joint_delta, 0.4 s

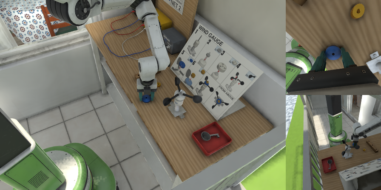R joints -10 78 132 118 -56 -61 14, 514 -184 15, 0 0 -100, 70 -71 0, 48. Torso joints 518. Base. Camera 8 -614 842, 47 42 -77, 67 -74 0

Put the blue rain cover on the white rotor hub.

R493526476534475481481490 B500500500
